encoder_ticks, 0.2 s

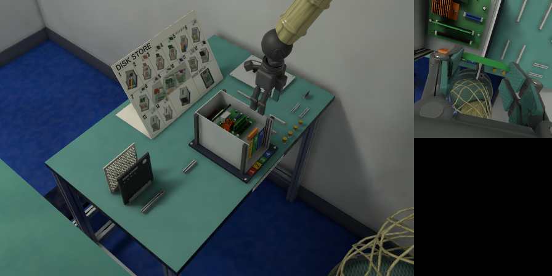R joints 150 12 -6 123 -21 -25 42, 611 -339 222, 4 -3 -100, -56 -83 1, 66. Torso joints 693. Base. Camera 699 627 1187, 6 -63 -77, -99 -10 0
3760,2186,1977,3446,1809,1762,2522,66,693,0,0,2048

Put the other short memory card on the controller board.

3730,2163,2023,3406,1838,1742,2540,57,693,0,0,2048
